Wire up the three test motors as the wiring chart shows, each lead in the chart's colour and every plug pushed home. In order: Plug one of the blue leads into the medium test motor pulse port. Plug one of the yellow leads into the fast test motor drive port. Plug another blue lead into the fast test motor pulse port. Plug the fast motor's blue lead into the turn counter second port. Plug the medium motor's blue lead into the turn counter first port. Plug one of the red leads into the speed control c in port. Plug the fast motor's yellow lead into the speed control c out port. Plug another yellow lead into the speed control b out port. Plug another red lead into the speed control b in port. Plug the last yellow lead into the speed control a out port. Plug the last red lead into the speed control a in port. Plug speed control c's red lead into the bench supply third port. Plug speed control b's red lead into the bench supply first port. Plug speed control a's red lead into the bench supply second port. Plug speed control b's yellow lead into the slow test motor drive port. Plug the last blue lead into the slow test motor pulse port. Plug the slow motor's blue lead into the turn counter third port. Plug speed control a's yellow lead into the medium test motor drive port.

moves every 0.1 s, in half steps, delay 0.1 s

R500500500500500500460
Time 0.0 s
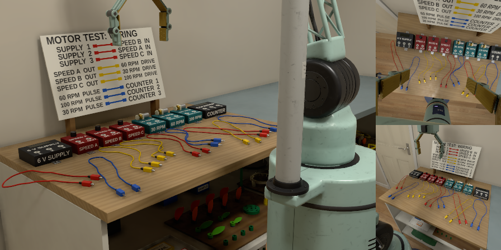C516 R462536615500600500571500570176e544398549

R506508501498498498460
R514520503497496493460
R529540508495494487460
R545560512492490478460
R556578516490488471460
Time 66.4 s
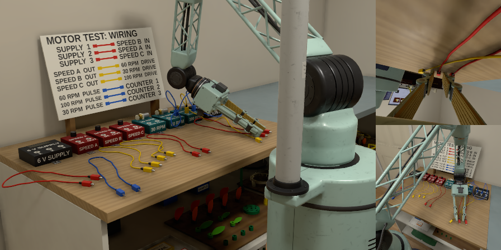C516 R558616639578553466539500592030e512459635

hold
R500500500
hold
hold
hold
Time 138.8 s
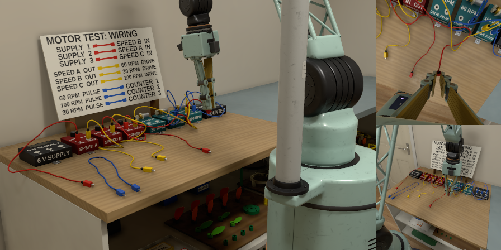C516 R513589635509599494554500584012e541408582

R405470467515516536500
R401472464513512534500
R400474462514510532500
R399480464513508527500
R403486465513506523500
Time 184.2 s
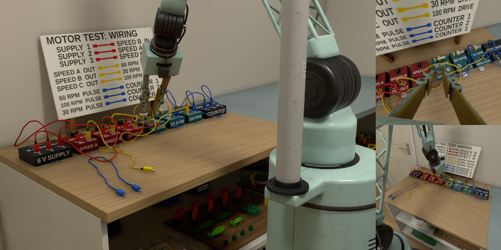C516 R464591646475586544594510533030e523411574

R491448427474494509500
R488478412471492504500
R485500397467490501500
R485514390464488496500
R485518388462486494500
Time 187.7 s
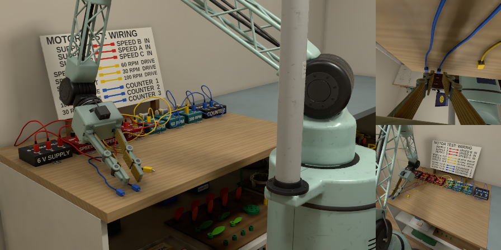C516 R459614531552553433579500561030e457460571

R503510495
hold
hold
R500500500500500500470
hold
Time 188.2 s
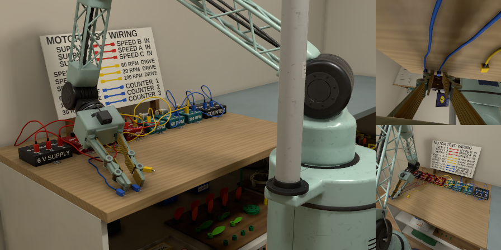C516 R460616529551553432580500560030e456461571

hold
hold
hold
hold
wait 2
R501490504505498505500
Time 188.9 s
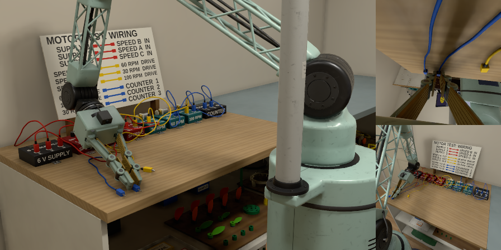C516 R460616529551553432580500560012e455461571

R500478508508496510500
R501460515517494518500
R502448521522490523500
R504438528525490526500
R501440535527490528500
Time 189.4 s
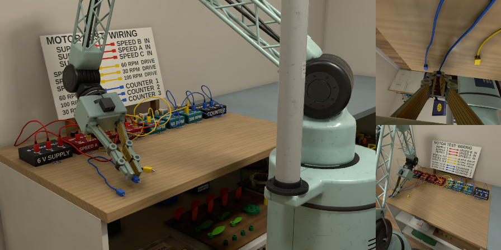C516 R460609532547564440577503564012e466447565

R505448552527492526500
R507460573527496526500
R507470593527500526500
R508474606531500527500
R509476612533502526500
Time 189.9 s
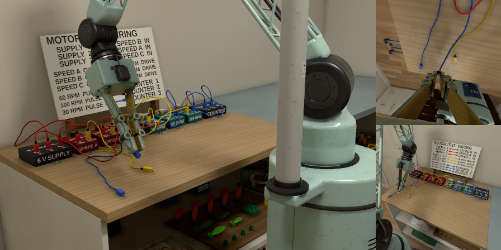C516 R461596548529586459573508568012e492422559

R508476614534502524500
R510478617534502524500
R510478617536502524500
R510476615534502522500
R510476617534502522500
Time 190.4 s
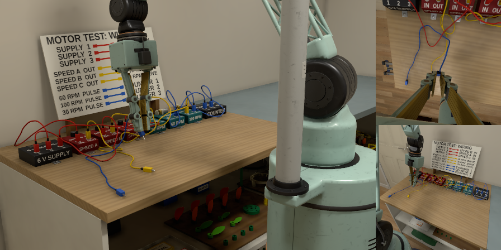C516 R464590578506598482573508568012e515409559

R510478617533502519500
R510478617533504519500
R510480617533504517500
R509480619533502517500
R510482617531502517500
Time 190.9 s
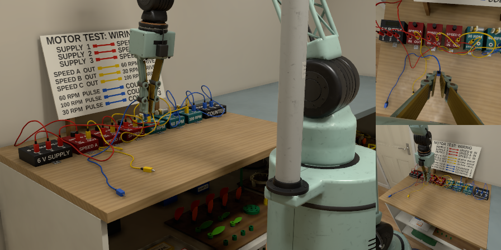C516 R466584609487599507574505568012e530404560

R512482617529504516500
R512482617527504516500
R513482619527502516500
R515482622528502514500
R516484624527502516500
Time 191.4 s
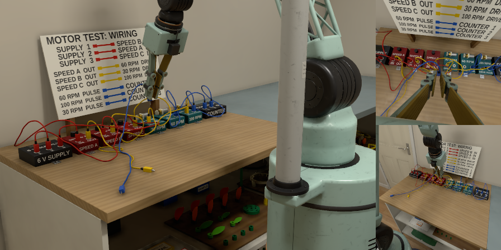C516 R467579638472592529574502567012e536404566

R519492623523500515500
R517506610519500514500
R511530580512500509500
R508558549507500504500
R504576519502498500500
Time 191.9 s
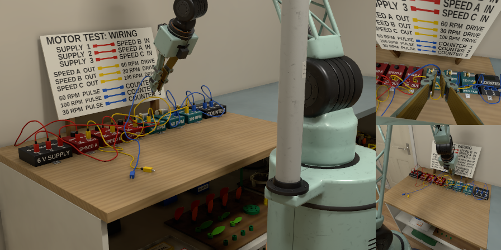C516 R470579665462582542574499568012e537408580

R503580497497498497500
R507568479493498494500
R509554469493498494500
R510538472493498496500
R504526482495498497500
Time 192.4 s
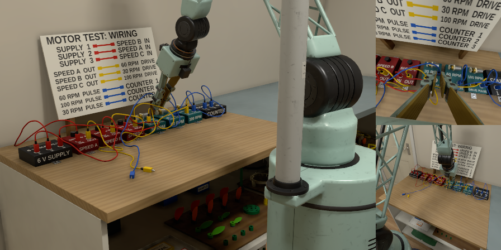C516 R471597663462584540572499569012e529417593

R502514492
hold
hold
hold
hold
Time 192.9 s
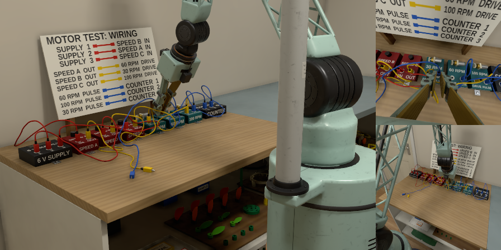C516 R472600661463585538572500570012e527418594

hold
hold
hold
hold
R500504498
R498510498
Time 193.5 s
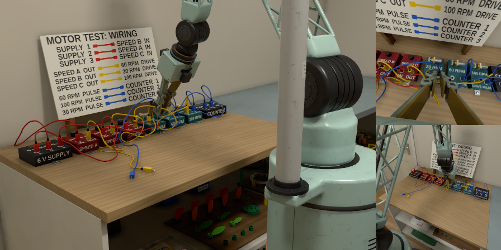C516 R472600661463585538572500570012e527418594

R498520500
R500528500
R500530500
R500532500
R500528500
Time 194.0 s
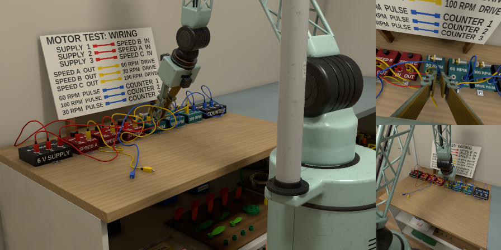C516 R472605661462584539572500570012e525421598

hold
hold
R500510498
R500502498
R500500498
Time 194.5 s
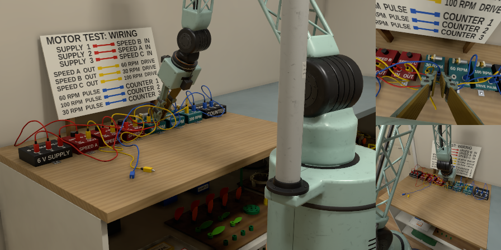C516 R472606661462584539572500570012e524422599

hold
R500500498
hold
R500500498498500500510
R500500498498500500506
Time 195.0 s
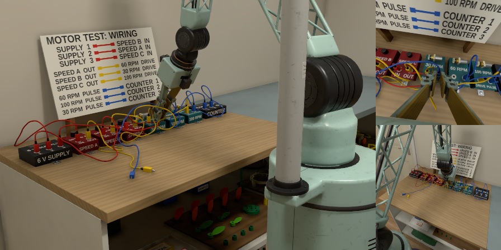C516 R472606661463585538572500570012e524422598

hold
hold
hold
hold
R505488497500502500512
R508472490498504500500
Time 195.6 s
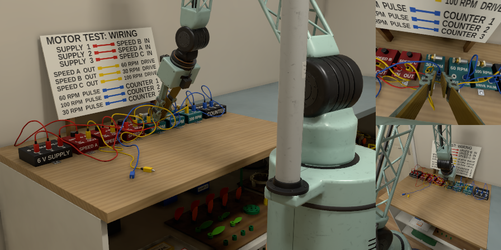C516 R472606661464585538572500570018e524422598

R515446479498506498500
R516428473497510497500
R512412464494514499500
R503410458492514498500
R493424445486514497500
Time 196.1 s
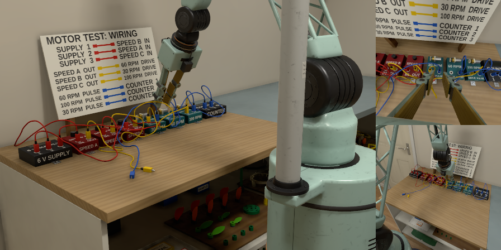C516 R475589654468586538578501563030e533411583

R486444430482512496500
R480478414475510493500
R475502398471510492500
R471516389465508490500
R473518388463506490500
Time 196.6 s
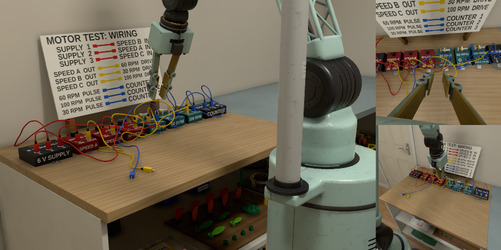C516 R472580633476594525584507553030e538403565

R475518388461506490500
R474518390461508490500
R478518395459508489500
R478522401459508491500
R480526410459508491500
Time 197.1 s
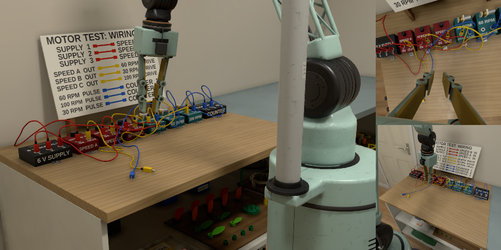C516 R466585605488599497589513543030e531404563

R482528414459508489500
R482532421459508489500
R484534423457508489500
R485532425459508489500
R485532427460508487500
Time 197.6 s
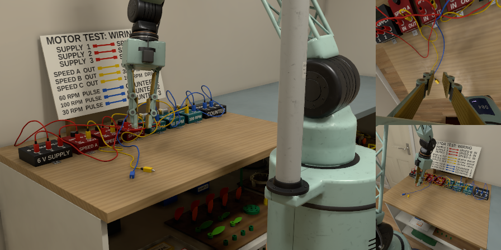C516 R462592583497594466594514531030e517412571

R485530427460510487500
R484532433462510488500
R489532438462510488500
R489532445462512488500
R493532458462514488500
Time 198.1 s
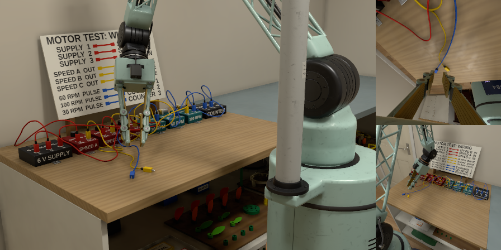C516 R459600566504579438598510519030e499427583

R497534469464516488500
R498536479466518489500
R499534484470516489500
R501526488475512493500
R500516492484508497500
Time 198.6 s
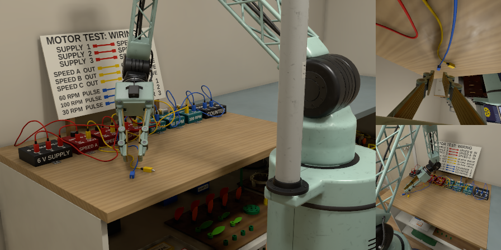C516 R458608558503557418600501505030e487446600

R500508498492506498500
hold
R500500500
hold
hold
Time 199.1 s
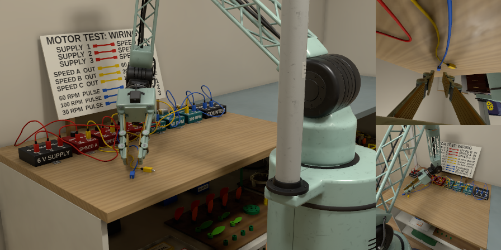C516 R458609558501553415600500501030e485452605

hold
R501506496
R500514492
R499522485
R500526482
R501524484500502500500
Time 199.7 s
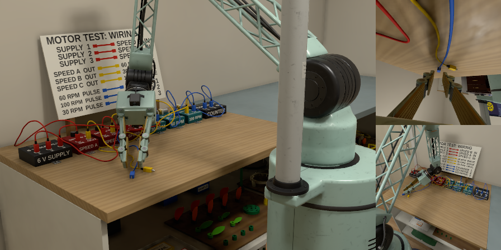C516 R458612556501553415600500501030e483454605

R501518488
hold
hold
R500500500
hold
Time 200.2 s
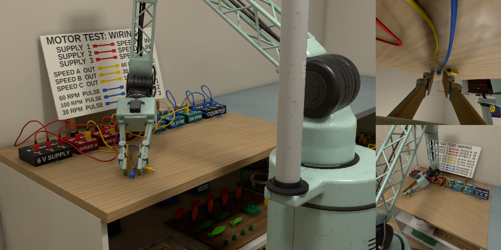C516 R458616553500553415600500500030e480457606

R500500500500500500470
hold
hold
hold
hold
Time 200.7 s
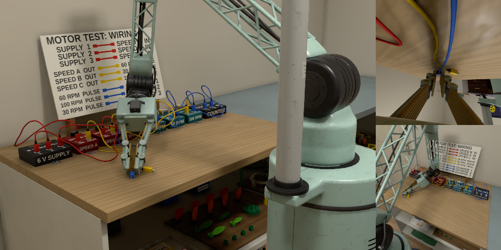C516 R458616553500553415600500500012e480457606

hold
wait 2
R502490502503500505500
R505478507506500511500
R507458514510502521500
R508444522515502528500
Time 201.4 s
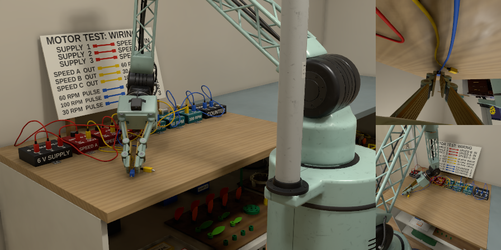C516 R458614554498554416600504500012e483454605

R513434527518502530500
R517438536520502531500
R527450555518506529500
R537464575517512526500
R546474592517514524500
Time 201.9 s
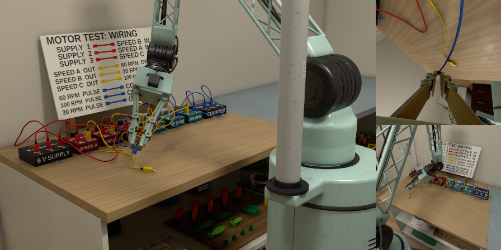C516 R462599563479564426595531500012e505432599

R550480599522516521500
R550480599525514518500
R552480601529514516500
R552482601532512515500
R551482603532510513500
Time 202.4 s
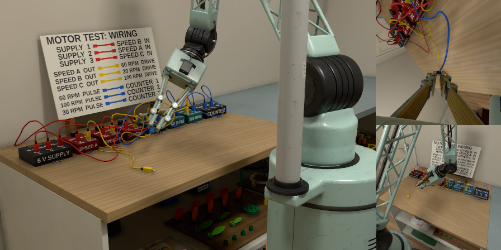C516 R475593589455569443586551495012e532422603

R551482603532508511500
R551482603535508510500
R551482603537508508500
R551482603538506506500
R551482605536504502500
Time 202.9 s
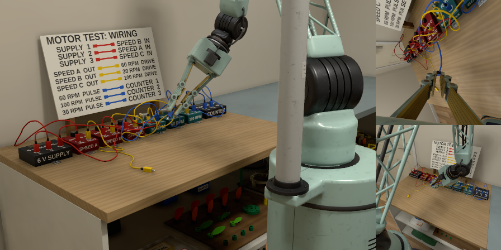C516 R489588616442575469578562505012e552415600

R551484605537504500500
R551486605537502500500
R551488603537502498500
R551488605536500495500
R551488605536500493500
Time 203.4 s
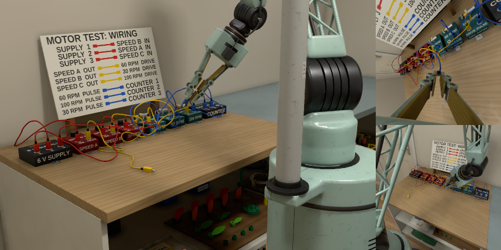C516 R502584643440579493576560523012e564411597

R553490605535500491500
R551490605535500491500
R551490607533498489500
R551490605533496489500
R551488607534496487500
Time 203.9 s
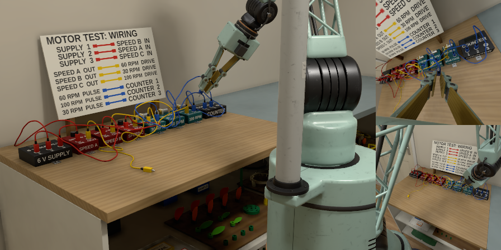C516 R516581670444581515578546541012e571411597

R551488607532498484500
R550494603530498484500
R548502602528496484500
R543522595524492483500
R533544585521490480500
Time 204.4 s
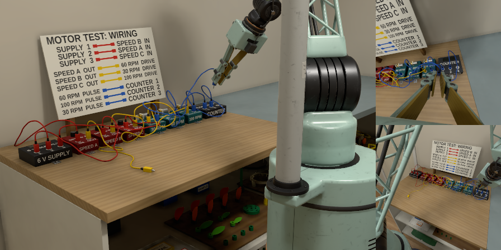C516 R530579697452581533580525555012e574413602

R515560573519488479500
R498566555517486479500
R488566538512486480500
R485558523507488485500
R487542512502492490500
